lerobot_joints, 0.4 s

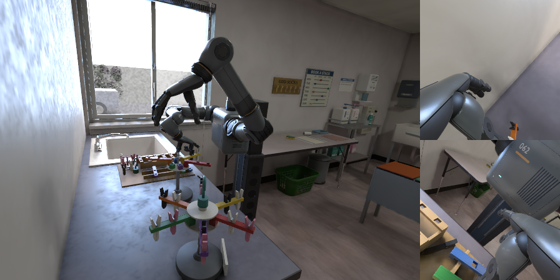R joints 91 19 -69 95 132 -105 -101, 335 91 108, -6 -3 -100, -93 -36 7, 88, tips 17 -13 122, 33 143 96, 6 40 65, -13 38 59. L joints 30 100 18 74 94 -101 -5, 440 606 414, 0 0 -100, -100 0 0, 96, tips 17 13 122, 29 -106 123, 6 -107 125, -18 -107 121. Torso joints 605. Base. Camera 503 1210 535, -25 -93 -28, -97 25 6
{"right_j1.pos": 90.7, "right_j2.pos": 19.3, "right_j3.pos": -68.7, "right_j4.pos": 95.0, "right_j5.pos": 131.7, "right_j6.pos": -105.1, "right_j7.pos": -100.9, "right_grip.pos": 91, "right_thumb_x.pos": 16.7, "right_thumb_y.pos": -12.6, "right_thumb_z.pos": 121.9, "right_index_x.pos": 33.3, "right_index_y.pos": 142.9, "right_index_z.pos": 96.3, "right_middle_x.pos": 5.6, "right_middle_y.pos": 40.4, "right_middle_z.pos": 64.8, "right_ring_x.pos": -13.0, "right_ring_y.pos": 37.5, "right_ring_z.pos": 59.4, "left_j1.pos": 29.8, "left_j2.pos": 100.3, "left_j3.pos": 17.9, "left_j4.pos": 74.1, "left_j5.pos": 94.0, "left_j6.pos": -101.1, "left_j7.pos": -5.4, "left_grip.pos": 100, "left_thumb_x.pos": 16.9, "left_thumb_y.pos": 12.6, "left_thumb_z.pos": 122.0, "left_index_x.pos": 29.1, "left_index_y.pos": -106.0, "left_index_z.pos": 123.5, "left_middle_x.pos": 5.6, "left_middle_y.pos": -106.9, "left_middle_z.pos": 124.6, "left_ring_x.pos": -18.0, "left_ring_y.pos": -107.0, "left_ring_z.pos": 121.0, "t1.pos": 605.3, "forward.pos": 0.0, "left.pos": 0.0, "turn_left.pos": 0.0}

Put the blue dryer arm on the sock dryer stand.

{"right_j1.pos": 90.7, "right_j2.pos": 19.2, "right_j3.pos": -68.8, "right_j4.pos": 94.9, "right_j5.pos": 131.7, "right_j6.pos": -105.1, "right_j7.pos": -100.9, "right_grip.pos": 84, "right_thumb_x.pos": 16.8, "right_thumb_y.pos": -12.6, "right_thumb_z.pos": 121.9, "right_index_x.pos": 30.8, "right_index_y.pos": 122.6, "right_index_z.pos": 114.3, "right_middle_x.pos": 5.6, "right_middle_y.pos": 51.2, "right_middle_z.pos": 99.6, "right_ring_x.pos": -13.0, "right_ring_y.pos": 38.0, "right_ring_z.pos": 61.4, "left_j1.pos": 29.8, "left_j2.pos": 100.2, "left_j3.pos": 17.9, "left_j4.pos": 74.1, "left_j5.pos": 94.0, "left_j6.pos": -101.0, "left_j7.pos": -5.4, "left_grip.pos": 100, "left_thumb_x.pos": 16.8, "left_thumb_y.pos": 12.6, "left_thumb_z.pos": 122.0, "left_index_x.pos": 29.1, "left_index_y.pos": -106.0, "left_index_z.pos": 123.5, "left_middle_x.pos": 5.6, "left_middle_y.pos": -106.9, "left_middle_z.pos": 124.6, "left_ring_x.pos": -18.0, "left_ring_y.pos": -107.0, "left_ring_z.pos": 121.0, "t1.pos": 605.3, "forward.pos": 0.0, "left.pos": 0.0, "turn_left.pos": 0.0}
